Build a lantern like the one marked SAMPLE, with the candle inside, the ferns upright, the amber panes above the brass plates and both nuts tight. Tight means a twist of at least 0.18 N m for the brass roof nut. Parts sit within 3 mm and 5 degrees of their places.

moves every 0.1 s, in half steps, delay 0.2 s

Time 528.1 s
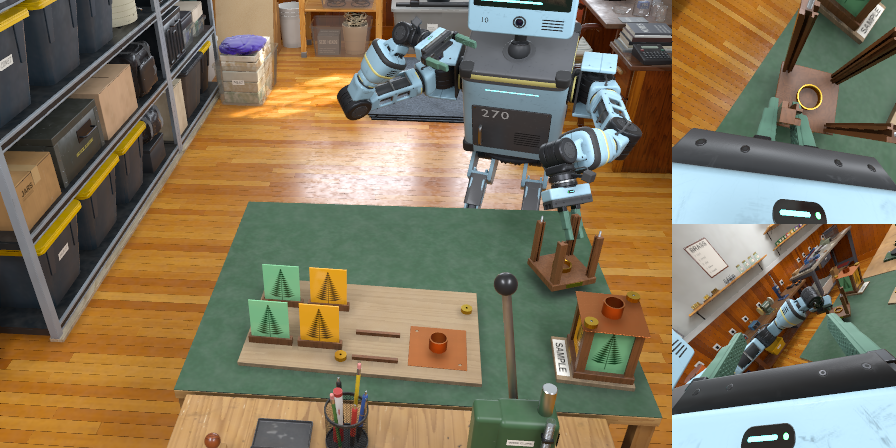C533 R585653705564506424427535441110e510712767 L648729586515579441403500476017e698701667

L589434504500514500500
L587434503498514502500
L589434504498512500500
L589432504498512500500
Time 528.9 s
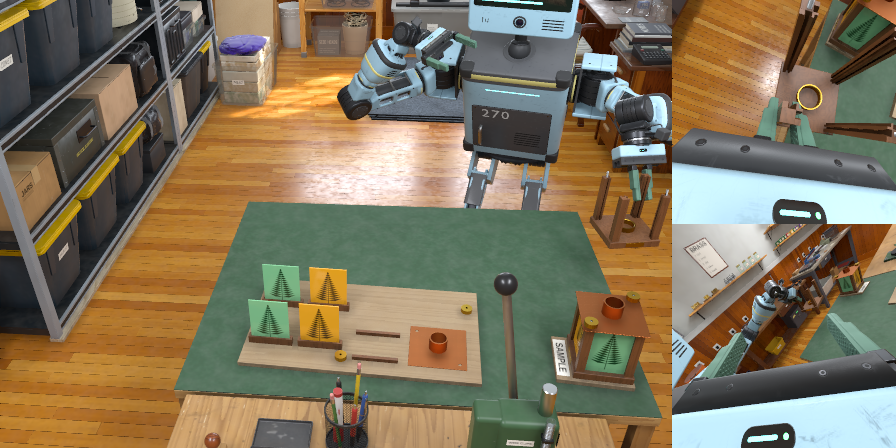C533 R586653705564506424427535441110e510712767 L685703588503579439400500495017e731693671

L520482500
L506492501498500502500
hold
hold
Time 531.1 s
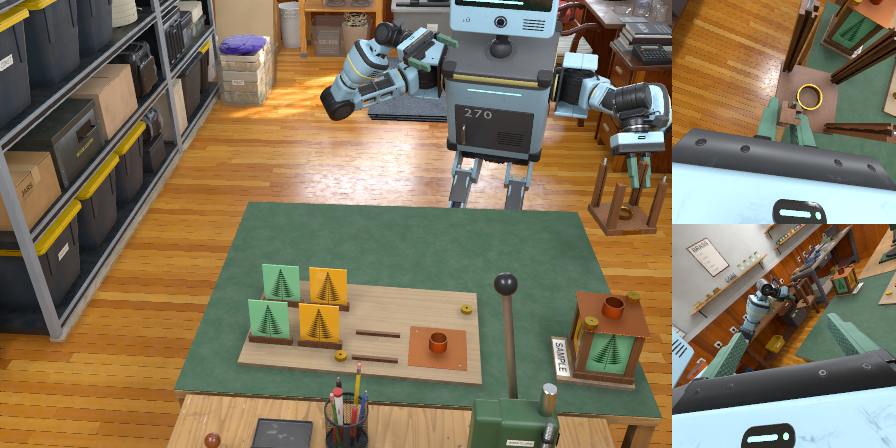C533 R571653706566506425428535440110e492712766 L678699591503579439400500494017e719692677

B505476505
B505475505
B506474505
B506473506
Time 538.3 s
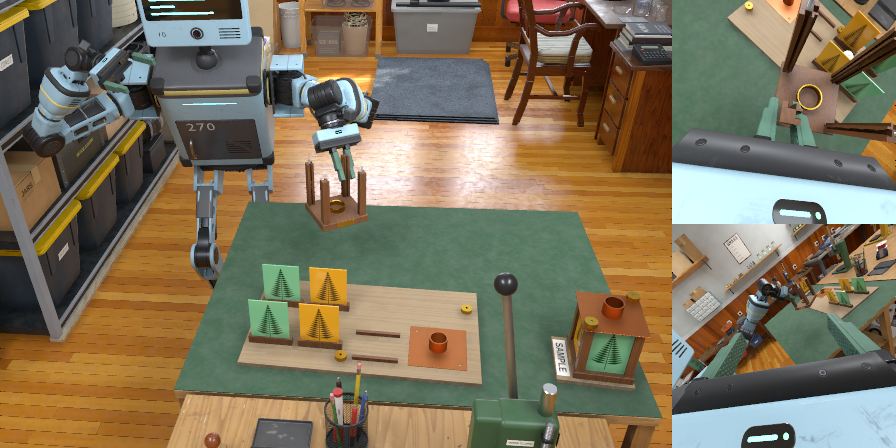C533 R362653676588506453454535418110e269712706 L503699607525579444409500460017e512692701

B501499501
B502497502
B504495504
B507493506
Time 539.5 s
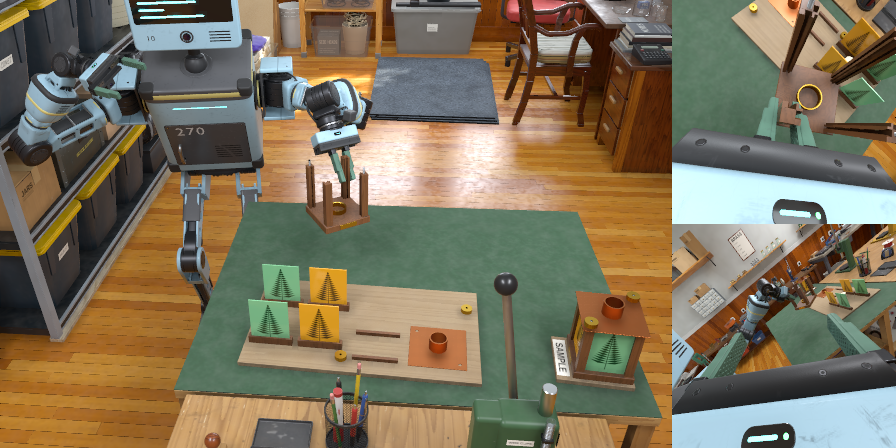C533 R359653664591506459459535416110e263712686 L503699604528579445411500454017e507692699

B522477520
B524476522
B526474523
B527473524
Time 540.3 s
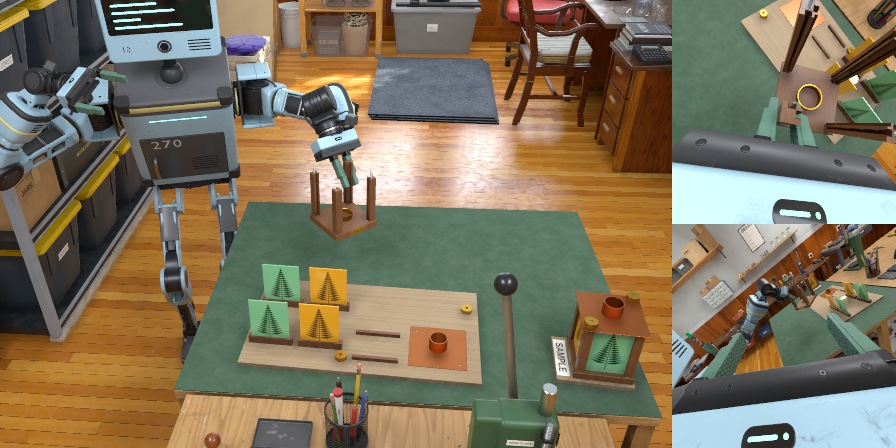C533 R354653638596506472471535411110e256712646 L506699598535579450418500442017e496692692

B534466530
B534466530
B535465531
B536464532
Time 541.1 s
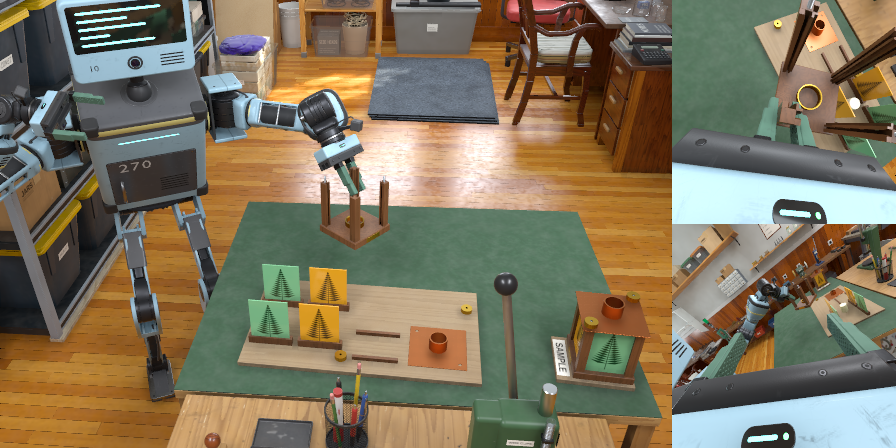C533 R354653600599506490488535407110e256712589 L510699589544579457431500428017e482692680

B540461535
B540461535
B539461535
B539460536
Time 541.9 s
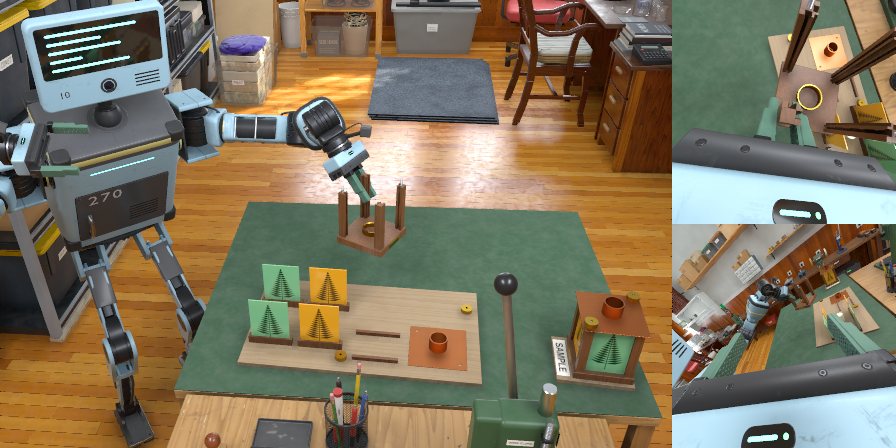C533 R362653559599506511509535407110e269712527 L517699581552579468447500415017e471692664

B538462534
B538462534
B538463533
B537464533
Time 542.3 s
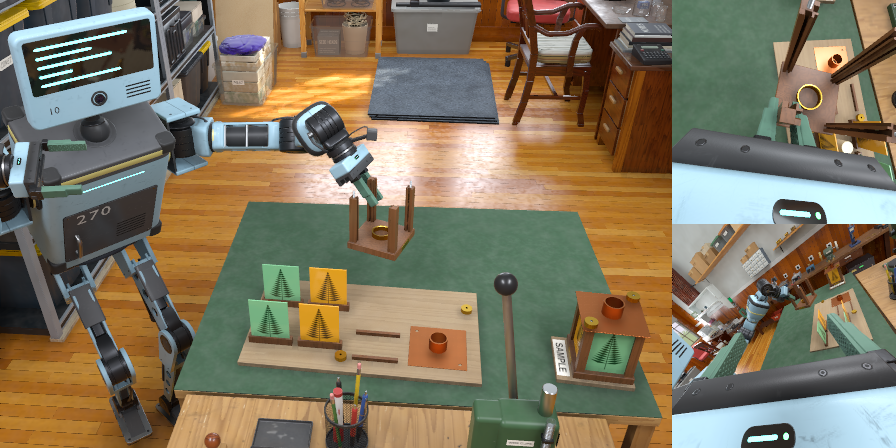C533 R369653539597506522518535408110e280712497 L521699578555579473457500410017e466692655

B536465532
B534465531
B533466530
B533467530
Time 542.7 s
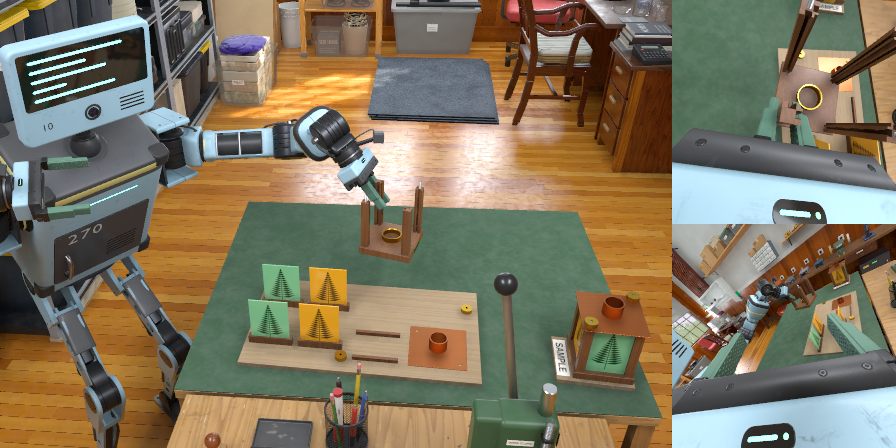C533 R378653521595506531527535410110e293712471 L525699575558579479466500406017e463692646

B532468529
B531469527
B529470526
B528472525
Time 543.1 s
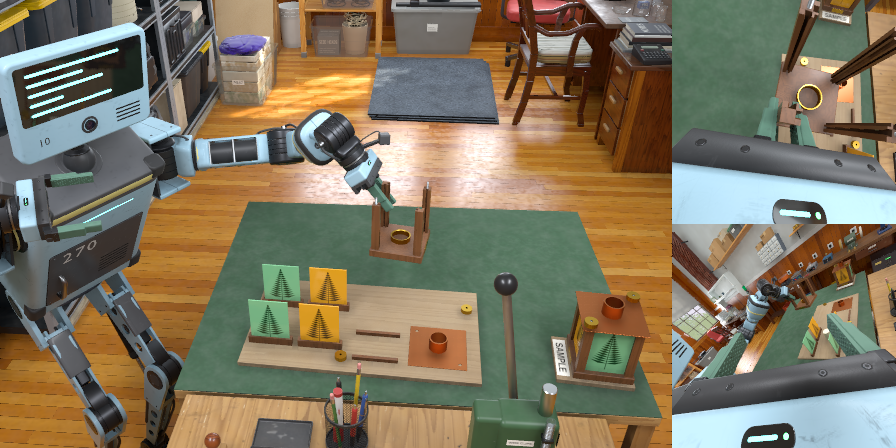C533 R387653506592506540535535413110e307712449 L529699573559579484475500403017e461692639

B527473524
B525475523
B524476522
B522478520
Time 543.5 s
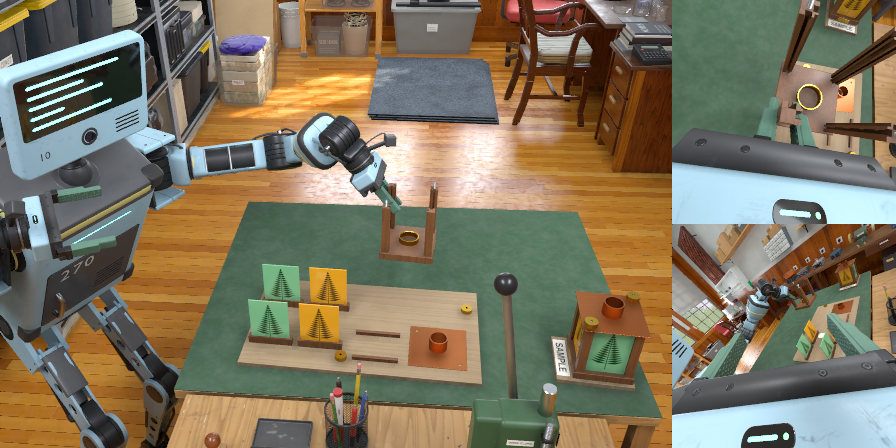C533 R396653494588506547542535416110e320712432 L532699571560579489482500402017e460692632

B520479518
B518481516
B517483515
B515484514
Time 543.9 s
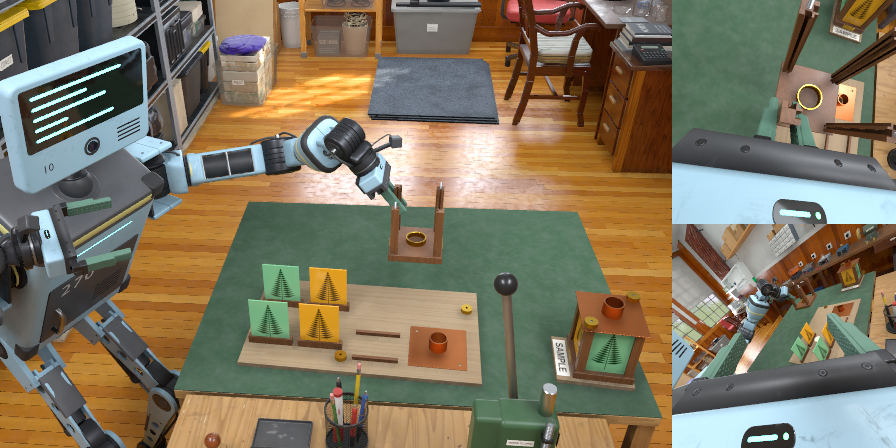C533 R404653485585506552547535419110e331712419 L535699570561579492488500401017e459692627

B513486512
B511488510
B510490509
B508492507
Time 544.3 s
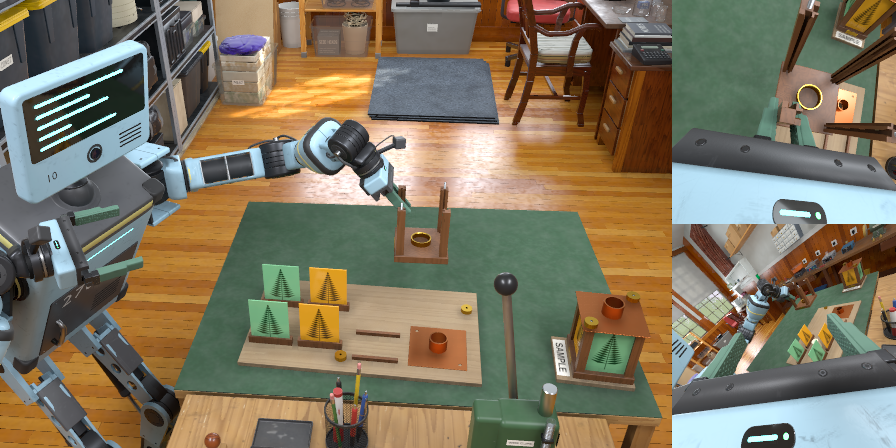C533 R409653479583506555550535421110e339712411 L537699570561579495492500400017e459692623

B506494505
B503497503
B501498502
hold
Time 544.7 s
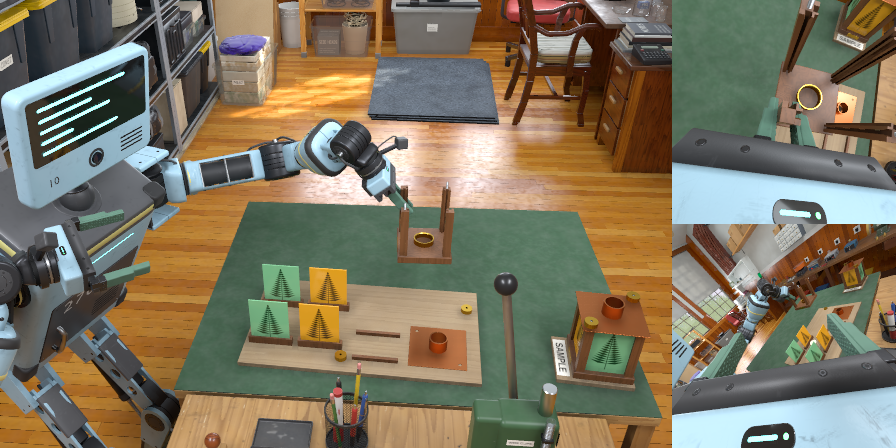C533 R412653476582506557551535422110e342712407 L538699569561579496494500400017e459692622

hold
hold
hold
hold
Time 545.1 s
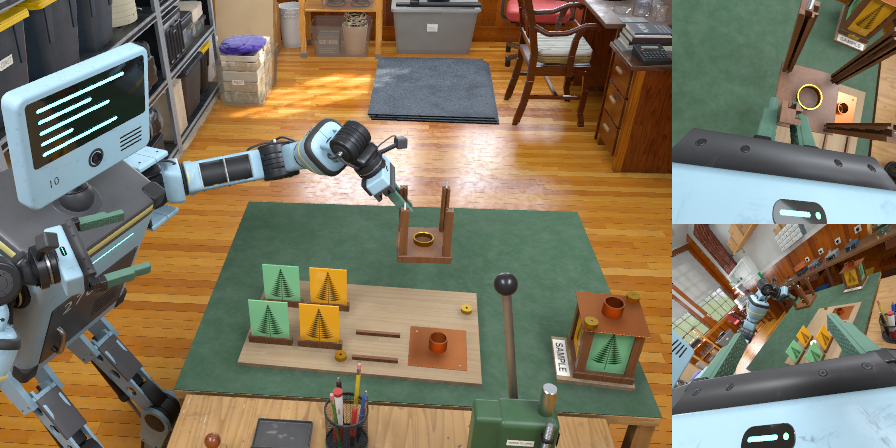C533 R412653477582506557552535422110e342712407 L538699570561579496494500400017e459692622

L497500504
L496512518498510498500
L495526536498520498500
L493542556500528500500
L491550567500534500500
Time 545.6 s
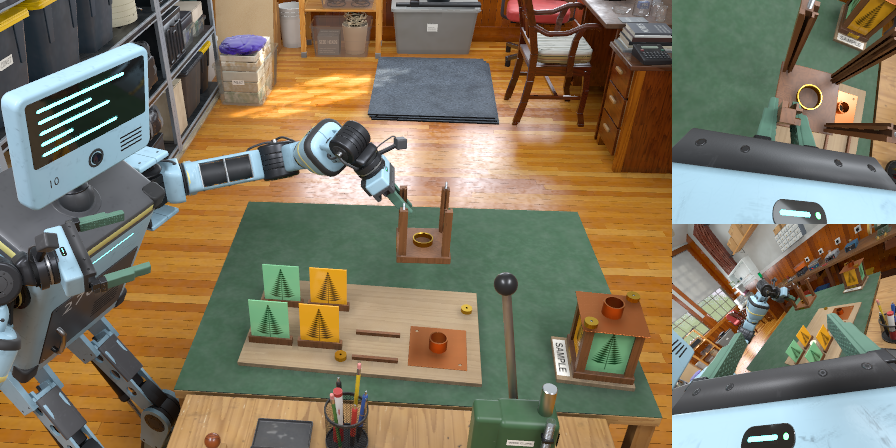C533 R412653476582506557552535422110e342712407 L537701572561579493489500401017e457694628

L490554571498536500500
L487556573498536498500
L487554573500536498500
L487554573500536500500
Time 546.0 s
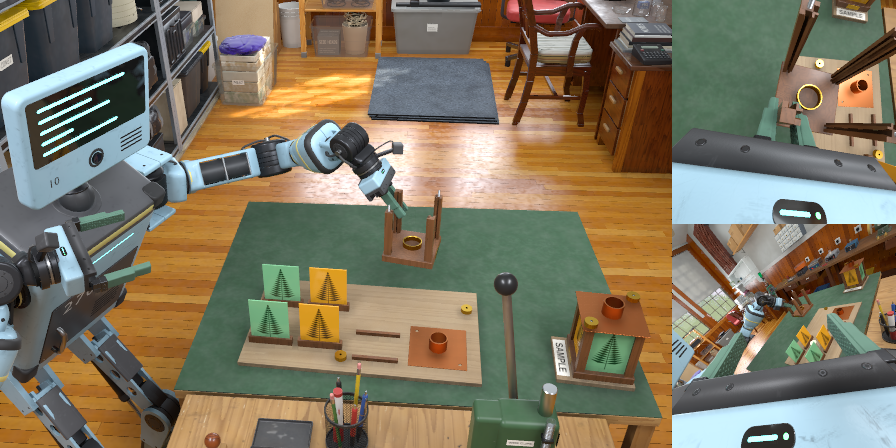C533 R412653477582506557552535422110e342712407 L535712586557579477464499407017e448701645

L487554573500536500500
L487556573500536498500
L489550567498534498500
L490544559498530500500
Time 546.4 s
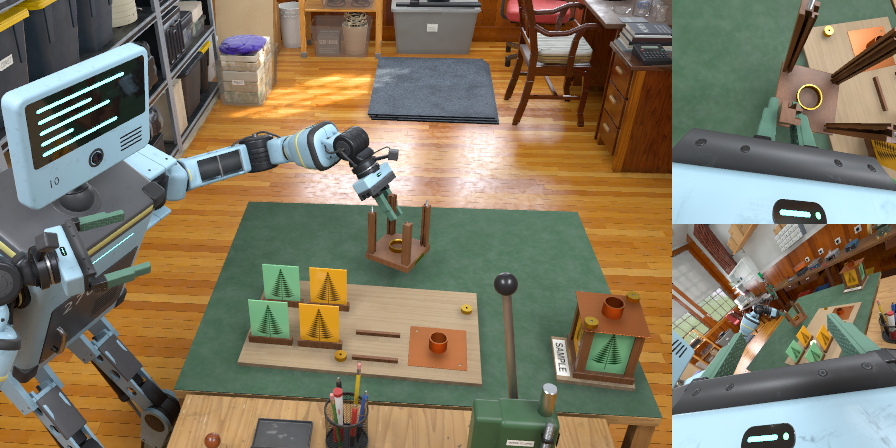C533 R412653477582506557552535422110e342712407 L532725602549579462439500421017e438703657

L491534547500522500500
L494524531500516500500
L496510518
hold
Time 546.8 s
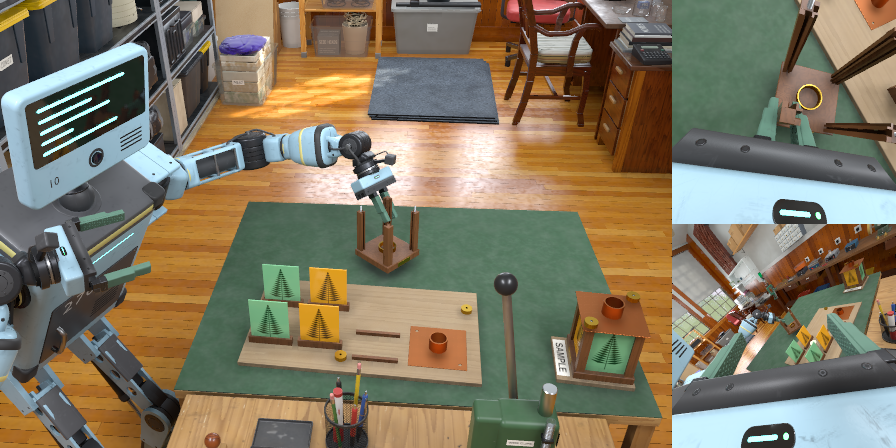C533 R412653477582506557552535422110e342712407 L530734614541578453424500435017e435703660

hold
hold
L498502498
L498506498
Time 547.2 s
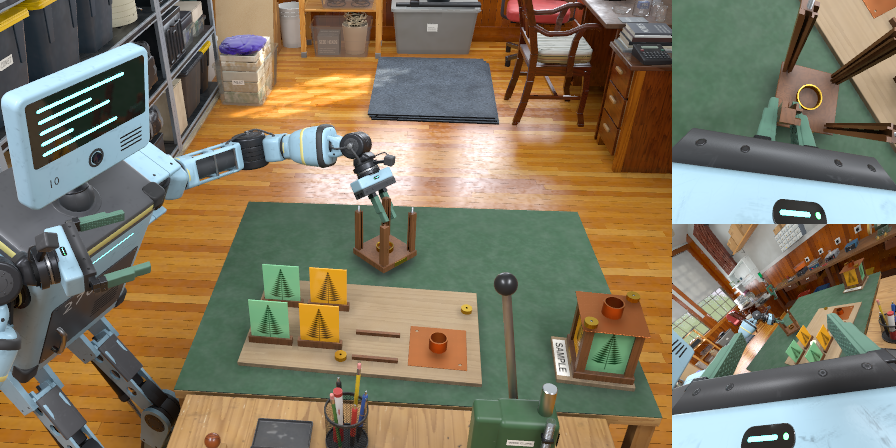C533 R412653477582506557552535422110e342712407 L530735616540578452423500436017e435703661

L498508500498500502500
L498508500
L500510500
L500510500
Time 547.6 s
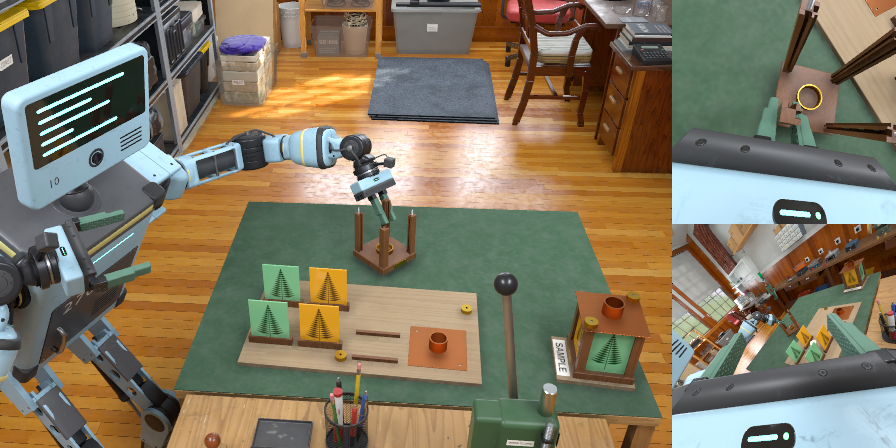C533 R412653477582506557552535422110e342712407 L530737615539579452423499436017e435704661

L500508500
L498508500
L498510500
L500510500
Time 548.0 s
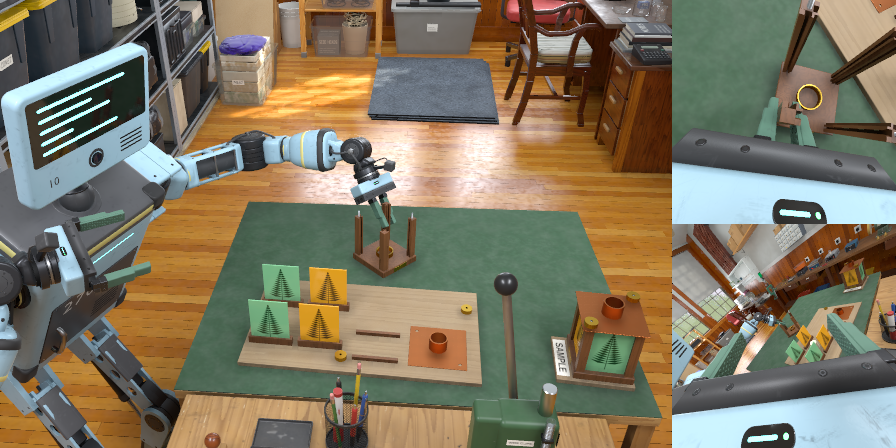C533 R412653477582506557552535422110e342712407 L530739615539578452423499436017e434704661

L500498500
hold
hold
hold
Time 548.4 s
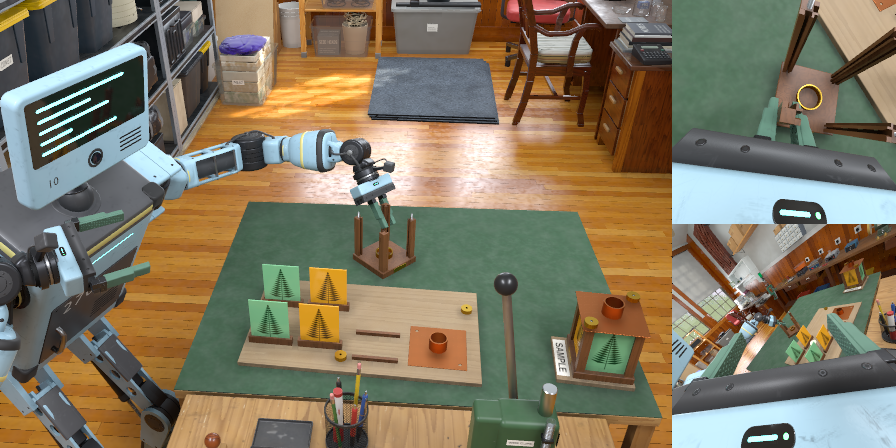C533 R412653477582506557552535422110e342712407 L530739615539579452423499436017e434704661

hold
hold
L500500500500500500521
hold
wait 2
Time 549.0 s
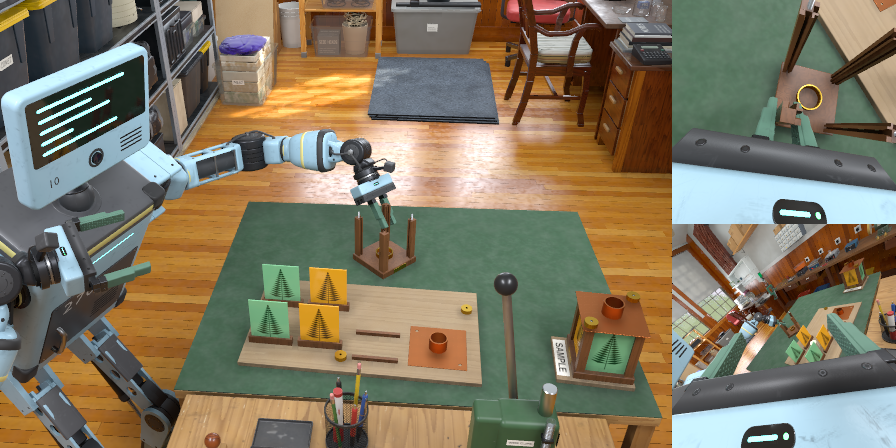C533 R412653477582506557552535422110e342712407 L530739615539579452423500436034e434704661

L500500500
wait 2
L495474505
L492446509
L489422514
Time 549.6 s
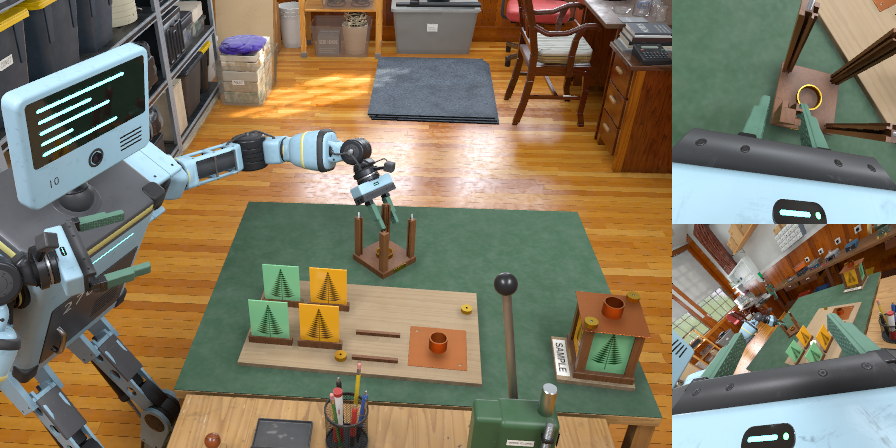C533 R412653477582506557552535422110e342712407 L530739615539579452423499436038e434704661

L485410513500502500522
L482412507502504500500
L479426492505506503500
L472448468509510504500
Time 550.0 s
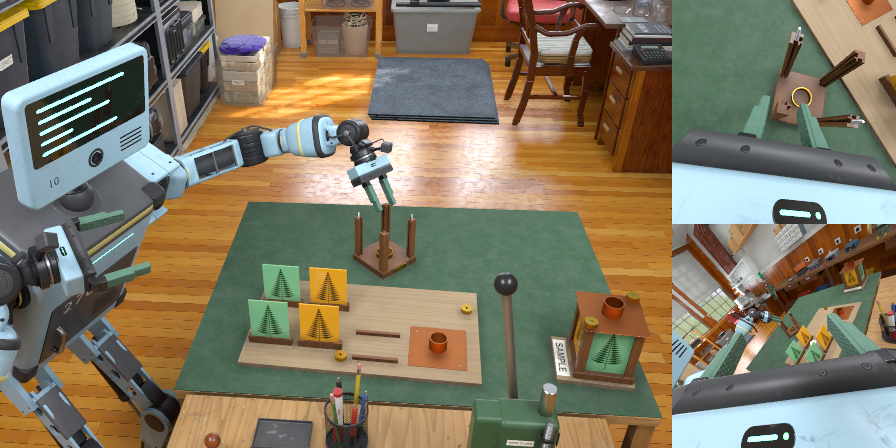C533 R412653477582506557552535422110e342712407 L527721618539579452423500437049e434700661

L464468444514516503500
L458486426517520506500
L452498413521524506500
L451502409523526507500
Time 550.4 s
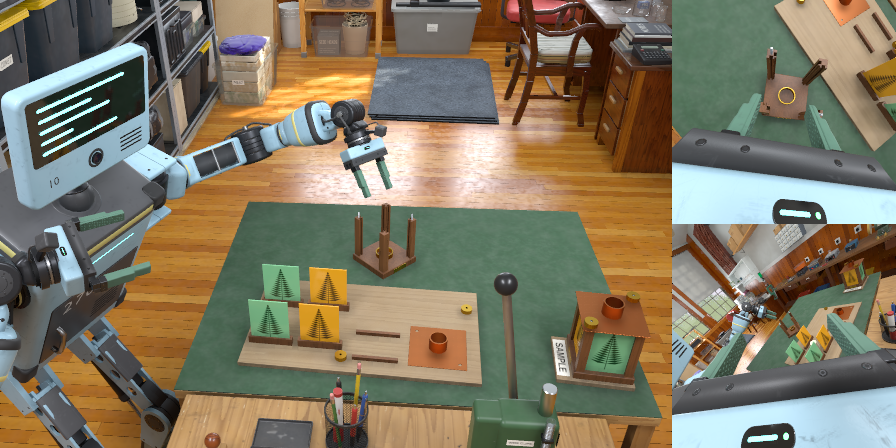C533 R412653477582506557552535422110e342712407 L520711609533583455417503444060e438699657

L451504409521524506500
L451502407521524506500e538494451
L451502409521526506500e540490445
L451502409521526506500
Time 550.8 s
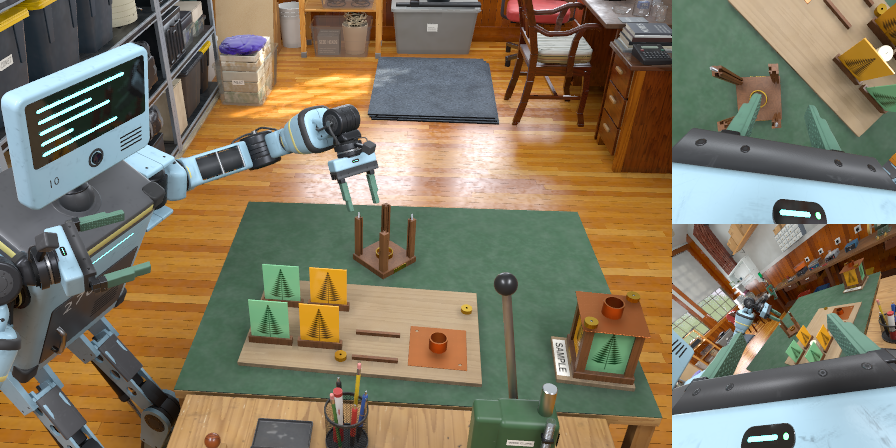C533 R412653477582506557552535422110e343712407 L509712589521591465408507461060e446699648

L453502411521524506500
L453502409523524507500e534476431
L451500409523526507500e528452434
L451498409521526506500e524442429
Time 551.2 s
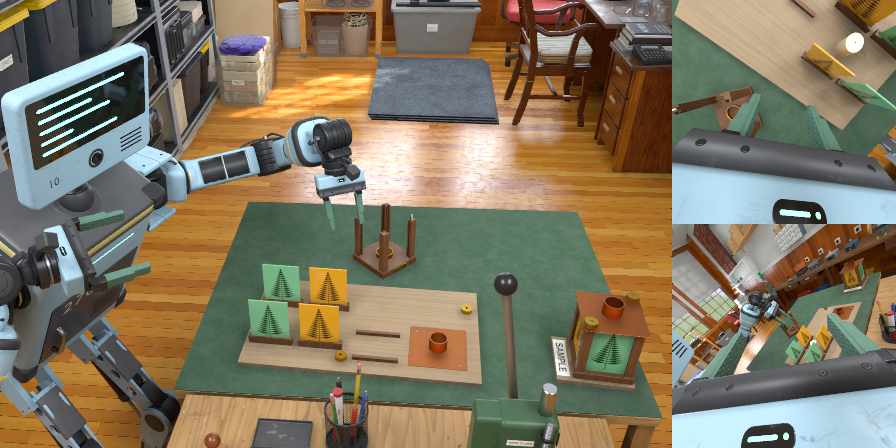C533 R412653477582506557551535422110e343712407 L499712570511597477402507481060e454696634

Re500498500 L453500411521524506500e519442426
Re498500498 L454502413521524506500e514440421
L455500418519522506500e506436420
L465510432516518503500e502450429
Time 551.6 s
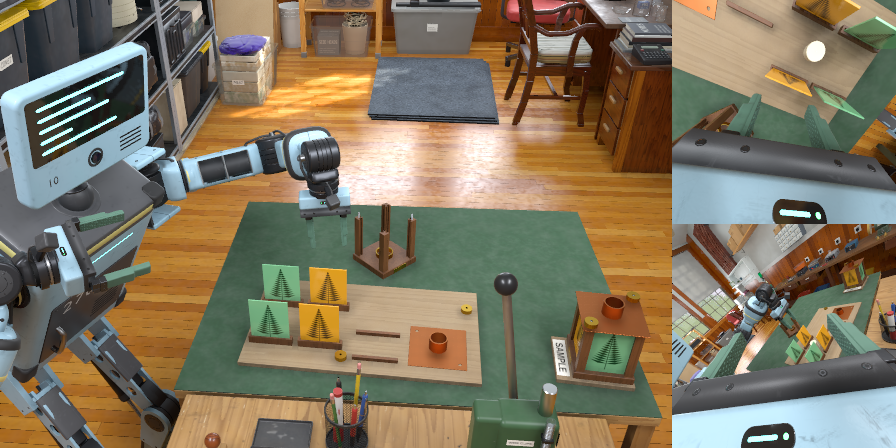C533 R412653477582506557551535422110e342712407 L488712550504600493400504501060e459683617

L474524448512514502500e500474447
L484546470507510504500e504504470
L493558486e505522493
L499558496e506526501
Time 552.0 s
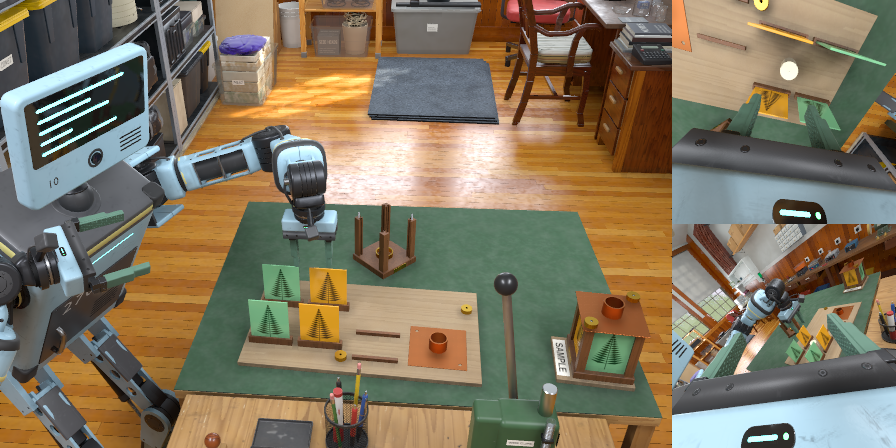C533 R412653476582506557551535422110e342712407 L481716536500600504401500514060e459677605

L500544500
L500524500
hold
hold
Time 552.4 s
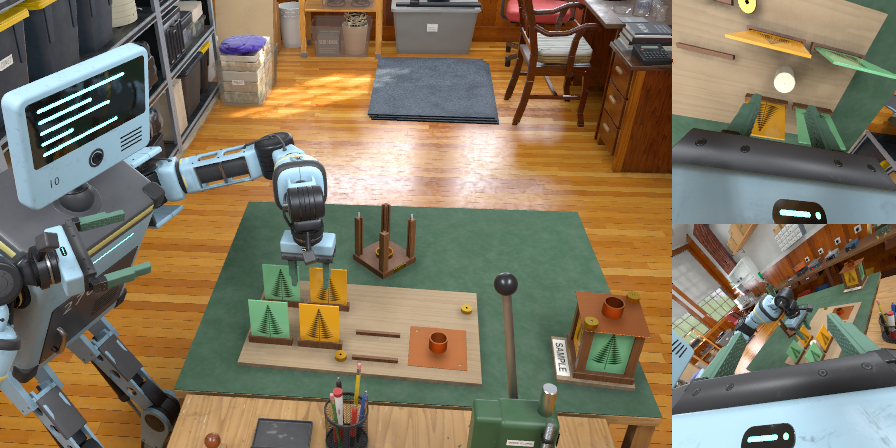C533 R412653477582506557552535422110e342712407 L481727535500600505401499515060e460681606

hold
L500520498
L501540496
L501552496500498498500
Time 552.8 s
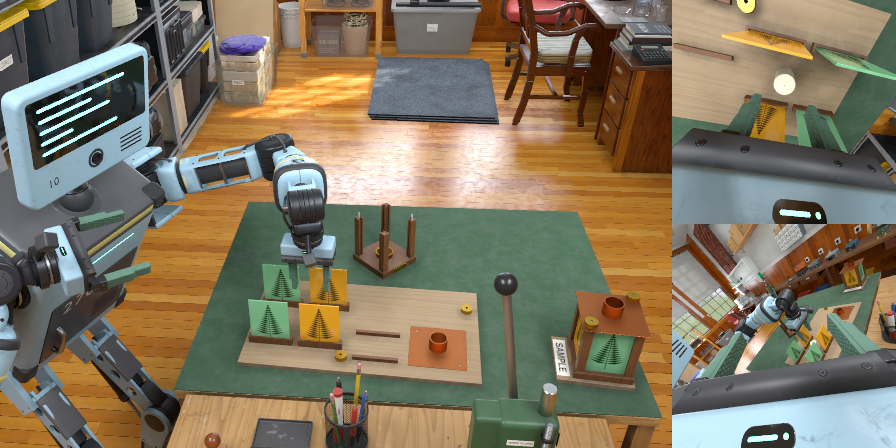C533 R412653477582506557552535422110e342712407 L481729535500600505401499515060e460682606

L500554498
L498554498
L500550498
L500542500
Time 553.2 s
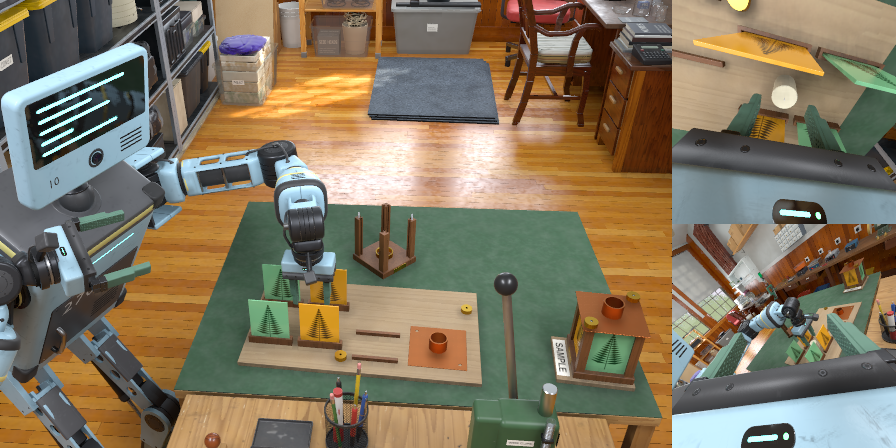C533 R412653477582506557552535422110e342712407 L481740534501600505401500514060e461687606

L500530500
L500514500
hold
L500500500
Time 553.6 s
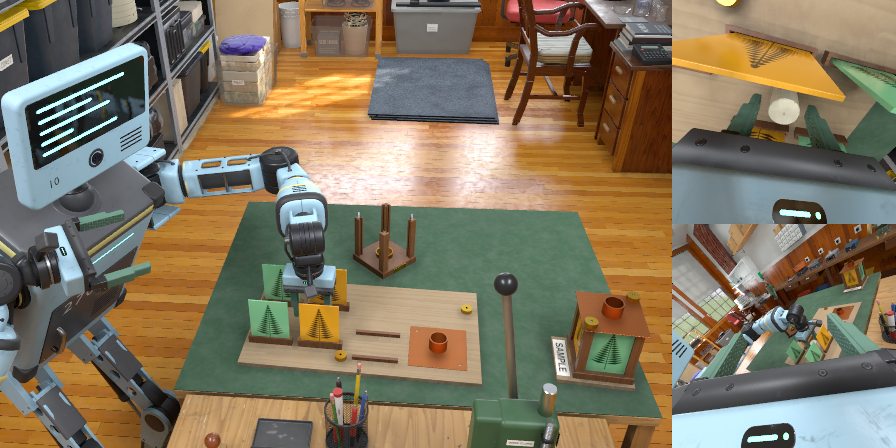C533 R412653477582506557552535422110e342712407 L481747534501600505401500514060e461691606

L500500500500500500460
L500500500500500500460
L500500500500500500460
L500500500500500500460
hold
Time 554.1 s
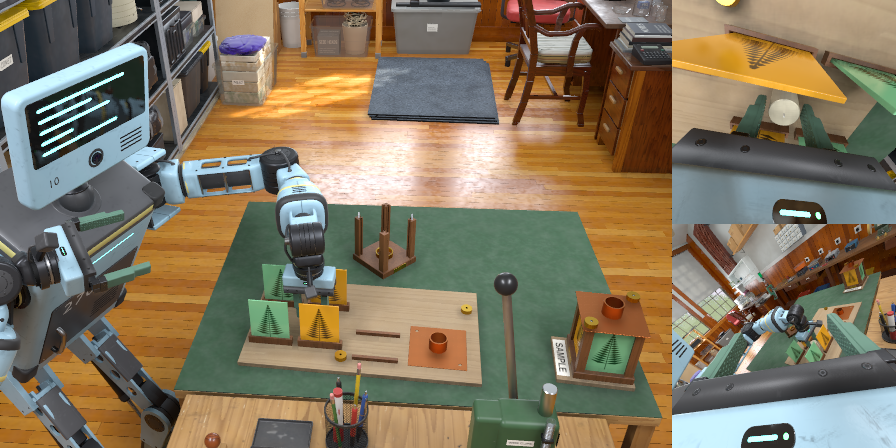C533 R412653477582506557552535422110e342712407 L481747534501600505401500514037e461691606

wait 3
L500474500
L500444500
L498418500e497456495
L498402500e493450496
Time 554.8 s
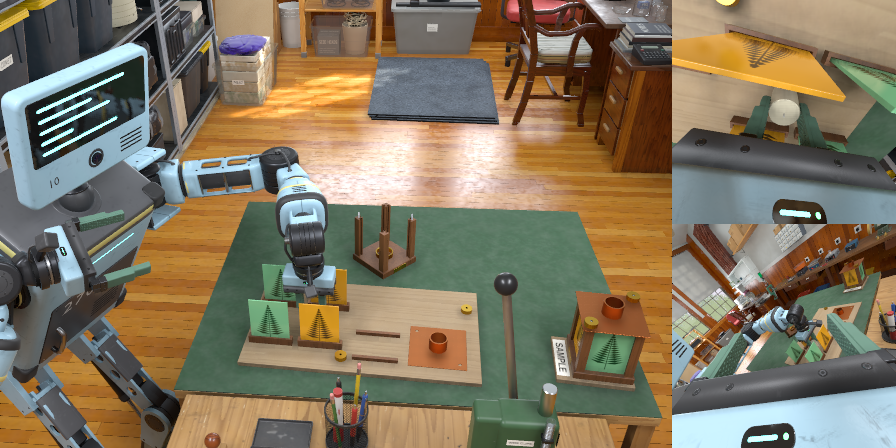C533 R412653477582506557552535422110e342712407 L481743534501600505401500514036e461688606

L501394504500498500500e491448496
L506396511500496500500
L517408526502490500500
L528420542500484500500e486452518
